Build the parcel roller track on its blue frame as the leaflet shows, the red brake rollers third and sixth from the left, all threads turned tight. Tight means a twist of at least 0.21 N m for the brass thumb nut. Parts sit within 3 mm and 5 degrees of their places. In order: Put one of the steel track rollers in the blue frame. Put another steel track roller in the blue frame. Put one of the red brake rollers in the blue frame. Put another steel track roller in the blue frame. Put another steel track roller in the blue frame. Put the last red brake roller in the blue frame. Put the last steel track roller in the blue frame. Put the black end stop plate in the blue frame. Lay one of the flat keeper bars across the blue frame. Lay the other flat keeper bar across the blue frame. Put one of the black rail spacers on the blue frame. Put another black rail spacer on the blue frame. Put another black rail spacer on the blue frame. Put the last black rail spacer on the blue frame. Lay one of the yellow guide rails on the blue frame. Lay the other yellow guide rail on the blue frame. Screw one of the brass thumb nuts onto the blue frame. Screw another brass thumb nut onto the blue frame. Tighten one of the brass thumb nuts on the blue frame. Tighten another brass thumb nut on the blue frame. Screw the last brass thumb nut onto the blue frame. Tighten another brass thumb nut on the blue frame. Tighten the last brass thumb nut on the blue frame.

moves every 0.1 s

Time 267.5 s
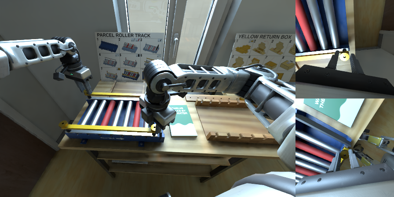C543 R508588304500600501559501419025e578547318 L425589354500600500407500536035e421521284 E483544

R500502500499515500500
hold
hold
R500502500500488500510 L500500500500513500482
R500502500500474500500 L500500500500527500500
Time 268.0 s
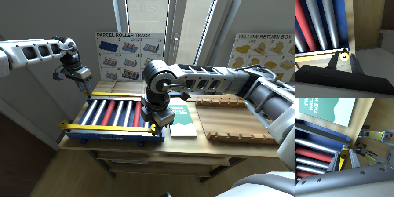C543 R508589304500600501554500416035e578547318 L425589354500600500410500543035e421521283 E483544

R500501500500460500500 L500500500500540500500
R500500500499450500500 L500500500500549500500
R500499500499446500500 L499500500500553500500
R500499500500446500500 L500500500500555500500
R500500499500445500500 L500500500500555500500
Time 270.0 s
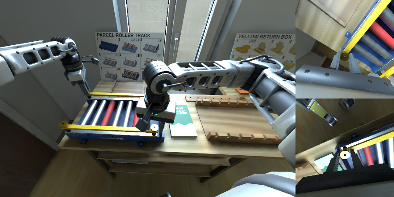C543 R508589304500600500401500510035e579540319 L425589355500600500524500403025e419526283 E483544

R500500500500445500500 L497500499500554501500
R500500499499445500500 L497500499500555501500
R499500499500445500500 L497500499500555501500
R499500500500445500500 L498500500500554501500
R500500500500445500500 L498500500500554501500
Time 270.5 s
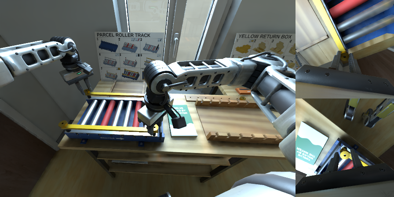C543 R508589303500600500441500419035e579539319 L425589354500600500429500430025e418527283 E483544

R500500500500448500500 L498500500500553501500
R500500500500458500500 L498500500500542501500
R500500500500471500500 L498500500500529501500
R500500500500485500500 L498500500500515501500
hold
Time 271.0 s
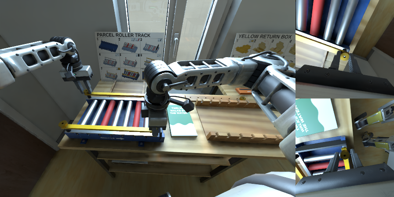C543 R508589303500600500504500400035e579538319 L425589354500600500401500490025e418528283 E483544

hold
R499500501500513500482 L499500501500487501510e503496501
R499500501500527500500 L499500501500473501500
R500500500500540500500 L500500500500459500500
R500500500500550500500e500499500 L500500500500450500500
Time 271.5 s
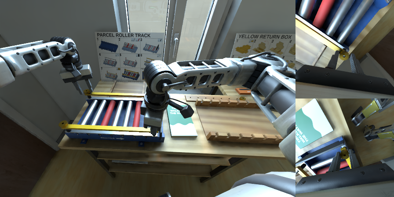C543 R508589304500600500468500405025e579539319 L425589354500600500411500455035e419527283 E483544

R500500500500554500500 L500500500500446500500
R500500500500555500500 L501500500500446500500
R500500500500555500500 L500500500500446500500
R500500500500555500500 L500500500500445500500
R500500500500555500500 L500500500500445500500
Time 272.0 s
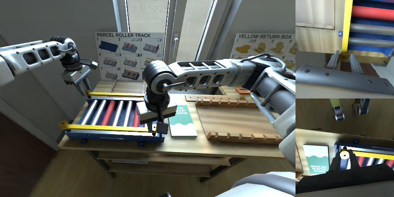C543 R508589304500600500402500479025e579540319 L425589354500600500493500400035e419526283 E483544

R500500500500555500500 L500500500500446500500
R500500500500555500500 L500500500501446500500
R500500500500555500500 L500500500501445500500
R500500500500555500500e500500500 L500500500500445500500
R500500500500554500500 L500499500500445500500
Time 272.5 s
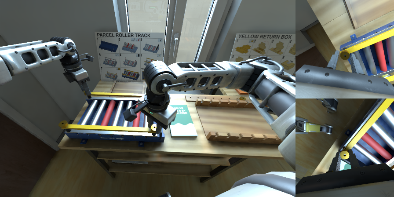C543 R508589304500600500433500574025e579541318 L425589354500600500582500443035e419526283 E483544

R500499500500555500500 L500499500500446500500
R500499500500555500500 L500500500500446500500e503495501
R500499500500555500500 L500500500500445500500
R500499500500555500500 L500500500500445500500
R500499500500555500500 L500500500500446500500
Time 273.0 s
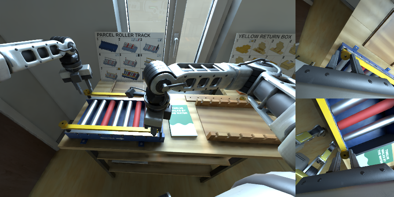C543 R508589304500600500530500595025e578543318 L425589354500600500591500542035e420524283 E483544

R500499500500555500500 L501500500500446500500
R500499500500555500500e500500500 L501500500500445500500
R500499500500555500500 L500500500500445500500
R500499500500555500500 L500500500500446500500
R500499500500555500500 L500500500500446500500
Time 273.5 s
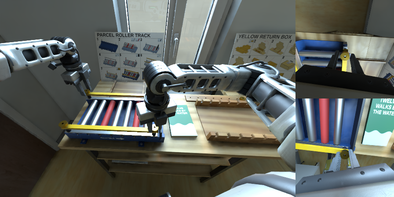C543 R508589304500600500597500522025e578545318 L425589354500600500510500599035e420523283 E483544

R500499500500555500500 L500500500500445500500
R500499500500555500500 L500500499500445500500
R500499500500554500500 L500500499500446500500
R500499500500552500500 L499500500500448500500
R500499500500542500500 L500500500500458500500
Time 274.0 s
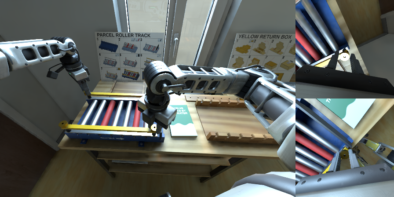C543 R508589304500600500570500428025e578548317 L425589354500600500420500560035e421522283 E483544

R500499500500529500500 L500500500500471500500
R500499500500516500500 L500500500500485500500
hold
hold
L500500500500500500500
hold
hold
R500498500
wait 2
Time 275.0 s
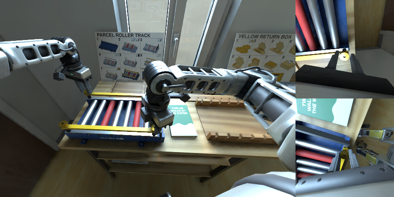C543 R508589303500600500547500412025e578549317 L425589354500600500407500536035e421522283 E483544

R500498500500488500510 L500499500500513500482
R500498500500474500500 L500499500500527500500
R500498500500462500500e502491502 L499500499500540500500
R501500500500454500500 L499500500500549500500
R500500500500450500500 L499500500500554500500
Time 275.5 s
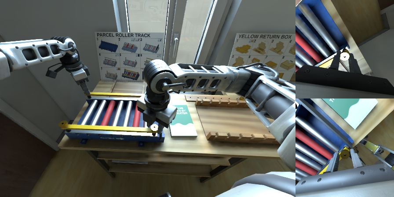C543 R508588304500600500586500448035e578546318 L425589354500600500441500581026e421523283 E483544

R500501499500449500500 L500500499500555500500e499499500
R500501500500449500500 L500500499500554500500
R500500500500449500500 L500500499500554500500
R500499499500449500500 L500500499500555500500
R500499499500448500500 L500500499500555500500
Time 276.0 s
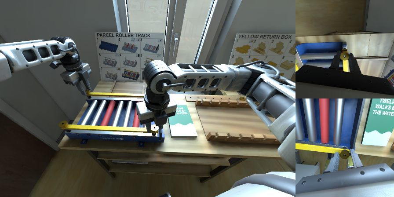C543 R508589303500600500591500541035e578544318 L425589355500600500540500592025e420524283 E483544

R500500500500448500500 L500500499500555500500
R500500500500449500500 L500500499500555500500
R500500500500449500500 L499500499500555500500
R500500500500449500500 L499500498500555500500
R500500500500449500500 L499500498500554500500
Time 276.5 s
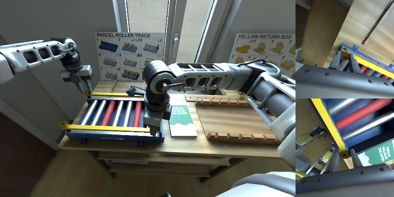C543 R508589304500600500516500599035e578543318 L425589355500600500599500512025e420525283 E483544

R500500499500449500500 L499500498500554500500
R500499499500449500500 L499500498500555501500
R500499499500449500500 L499500498500555501500
R500500500500449500500e502493501 L499500498499554501500
R500500500500449500500 L498500498499554501500
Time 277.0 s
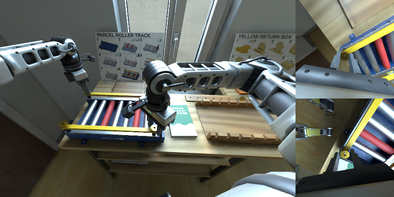C543 R508589303500600500428500569035e579541318 L425589355500600501561500421026e419526283 E483544

R500500500500449500500 L498500499499555501500
R499500499499449500500 L498500499500555501500
R499500500499449500500 L498500499500555501500e499498500
R499500500500448500500 L498499499499555501500
R500500500500448500500 L498499499500554501500
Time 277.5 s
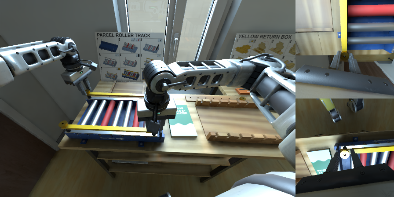C543 R508589304500600500402500479035e579540319 L425589355500600500462500407026e419526283 E483544

R500499499500449500500 L498499499500554500500
R500499500500449500500 L498499499500555501500
R500500500500449500500 L498499499500553501500
R500500500500449500500 L499499500499542501500
R500500499500451500500 L499499500499529501500
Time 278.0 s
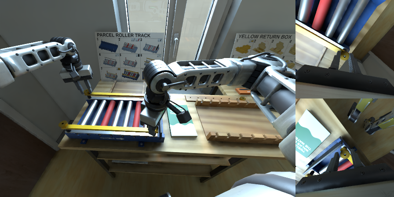C543 R508588304500600500463500407035e579539319 L425589354500600500403500478026e419527283 E483544

R500500500500461500500 L499499500500515500500
R500500500500473500500
R500500500500486500500
hold
hold
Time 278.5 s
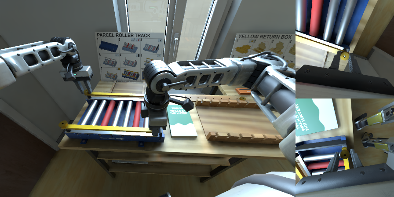C543 R508588304500600500505500400035e579539319 L425589354500600500400500491025e419528283 E483544

R500500500500500500500
hold
R500500500500506500482 L499499500500493500510
R500500500500518500500e500498500 L499499500500481500500
R500500500501531500500 L499499500500468500500
R499500500501543500500 L500500500500457500500
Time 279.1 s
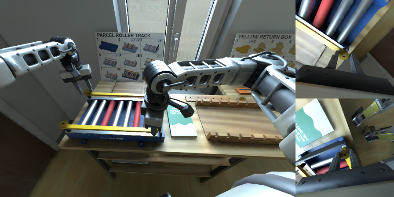C543 R508589304500600500471500404026e579538319 L425589354500600500410500457035e419527283 E483544

R499500500500549500500 L501500500500450500500
R500500500500551500500 L501500500500448500500
R500500500500551500500 L500500500500448500500
R500500500500551500500 L500500500500448500500
R500500500500551500500e501499500 L500500500501448500500e499496500
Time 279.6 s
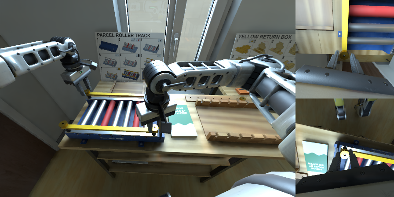C543 R508589304500600500405500469025e579540319 L425589354500600500486500401035e419527283 E483544

R500500500500551500490 L500500500501448500500
R500500500500551500500 L500500500500448500500
R500500500500552500500 L500500500500448500500
R500500500500552500500 L500500500500448500500
R500500500500551500500 L500500500500448500500
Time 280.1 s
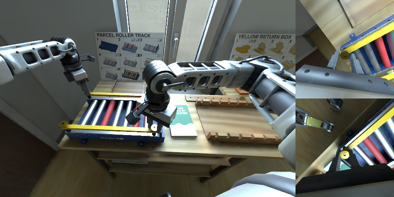C543 R508589304500600500421500561025e579541319 L425589355500600500575500434035e419526283 E483544

R500499500500551500500 L500500500500448500500
R500499500500551500500 L500500500500448500500
R500499500500551500500 L500500500501448500500e500496501
R500499500500551500500 L500500500501448500500
R500499500500551500500 L500500500500448500500
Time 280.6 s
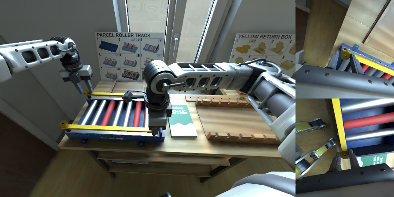C543 R508589304500600500506500600025e579543318 L425589355500600500596500527035e419524283 E483544

R500499500500552500500e500499500 L500500499500448500500
R500499500500552500500 L501500499500448500500
R500499500500551500500 L500500500500448500500
R500499500500551500500 L500500500500454500500
R500499500500551499500 L500500500500466500500
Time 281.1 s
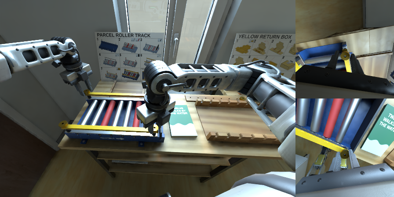C543 R508589303500600500586500551025e579544318 L425589354499600500537500593035e420524283 E483544

R500499500500551499500 L500500500500480500500
R500499500500551500500 L500500500500492500500
R500499500500552500500
R500499500500552500500
R500499500500551500500
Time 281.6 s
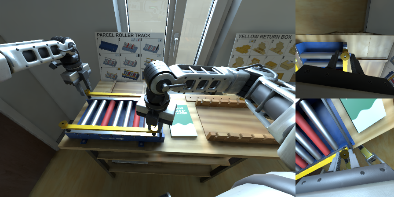C543 R508589303500600500590500457025e578547317 L425589354499600500526500597035e420524283 E483544

R500499500500551500500e499500500
R500499500500545500500
R500499500500534500500
R500499500500520500500
R500499500500508500500
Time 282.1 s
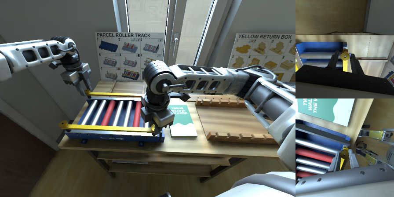C543 R508589303500600500548500412025e578548317 L425589354499600500526500597035e420524283 E483544

hold
hold
R500499500500488500510 L500500500500512500482
R500499500500475500500 L500500500500526500500
R501500500500463499500 L500500499500538500500
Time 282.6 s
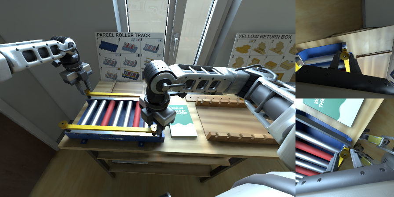C543 R508588304500600500568500427035e578547317 L425589355500600500550500586027e420524283 E483544

R501500500500454499500 L500500499500547500500
R500500500500449500500 L500500498499552500500
R500500499500449500500 L500500498499553500500e501498500
R500500499500449500500 L500500498499553500500
R500500499500449500500 L499500498499553500500
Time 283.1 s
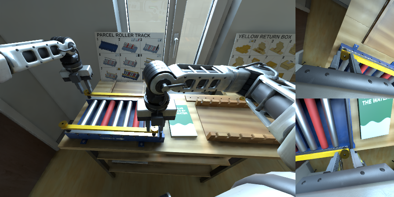C543 R508589303500600500599500514035e578546318 L425589355500600501600500507027e420524283 E483544

R500499500500449500500 L499500498500553501500
R500499500500449500500 L499500498500553501500
R500500500500449500500 L499500498499553501500
R500500500500448500500e502493501 L499500498499552501500
R500500499500448500500 L498500498499552501500
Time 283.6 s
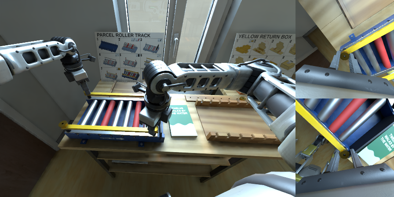C543 R508588304500600501544499590035e578543318 L425589355500600501560501420027e419525283 E483544

R500500499500449500500 L498500498499553500500
R500500500499449500500 L498500498499553500500
R500500500500449500500 L498500499500553501500
R500500500500449500500 L498500499500553501500
R500499500500449500500 L499500499499550500500
